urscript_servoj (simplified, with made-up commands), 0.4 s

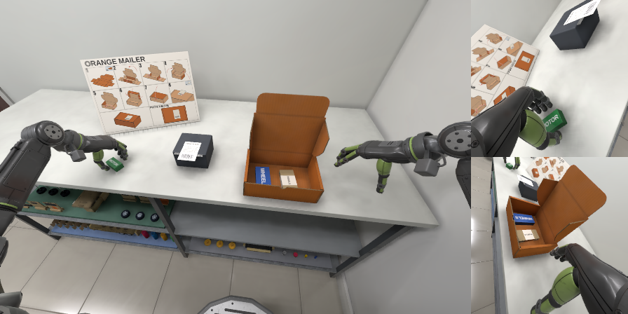R joints 34 50 -12 104 75 -88 -19, 478 -293 916, -1 1 -100, 71 71 0, 96, tips 15 -14 122, 21 107 124, 4 108 124, -13 108 121, -28 105 101. L joints 28 57 -10 73 75 -68 -41, 517 503 826, 4 8 -100, -88 47 0, 50, tips 15 -15 124, 21 -79 125, 4 -79 125, -13 -81 122, -27 -83 109. Torso joints 367. Base. Head 7 46. Camera 102 11 1337, 69 8 -72, 12 -99 0
right: servoj([0.5979, 0.8653, -0.2105, 1.8101, 1.3011, -1.5306, -0.3373])
right: rq_move(0)
right: set_thumb([0.015, -0.014, 0.122])
right: set_index([0.021, 0.107, 0.124])
right: set_middle([0.004, 0.108, 0.124])
right: set_ring([-0.013, 0.108, 0.121])
right: set_little([-0.028, 0.105, 0.101])
left: servoj([0.4921, 1.0022, -0.1733, 1.2667, 1.3135, -1.1949, -0.7218])
left: rq_move(123)
left: set_thumb([0.015, -0.015, 0.124])
left: set_index([0.021, -0.079, 0.125])
left: set_middle([0.004, -0.079, 0.125])
left: set_ring([-0.013, -0.081, 0.122])
left: set_little([-0.027, -0.083, 0.109])
set_torso([0.367])
set_base([0.000, 0.000, 0.0000])
set_head([0.1199, 0.7988])

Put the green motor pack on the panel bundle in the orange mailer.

left: servoj([0.4831, 0.9958, -0.1726, 1.2585, 1.3127, -1.1824, -0.7317])
left: rq_move(144)
left: set_thumb([0.015, -0.019, 0.124])
left: set_index([0.021, -0.075, 0.125])
left: set_middle([0.004, -0.075, 0.125])
left: set_ring([-0.013, -0.076, 0.122])
left: set_little([-0.027, -0.079, 0.109])
